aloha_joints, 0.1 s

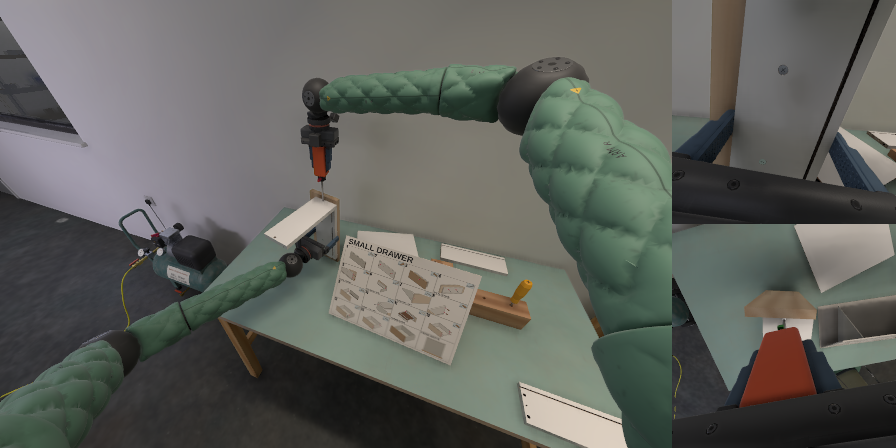R joints 106 15 -106 75 -73 83 77, 898 48 460, 1 -1 -100, -35 -94 1, 42. L joints 39 34 -63 93 -60 -15 -71, 892 41 155, 81 -58 0, -58 -81 0, 100. Torso joints 831. Base. Camera 150 2 802, 78 0 -62, 0 -100 0
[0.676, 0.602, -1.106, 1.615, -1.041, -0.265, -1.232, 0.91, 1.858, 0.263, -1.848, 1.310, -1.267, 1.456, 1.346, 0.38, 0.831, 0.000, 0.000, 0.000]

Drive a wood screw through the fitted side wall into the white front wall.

[0.683, 0.604, -1.116, 1.619, -1.027, -0.277, -1.242, 0.82, 1.846, 0.266, -1.859, 1.320, -1.282, 1.432, 1.369, 0.29, 0.830, 0.000, 0.000, 0.000]
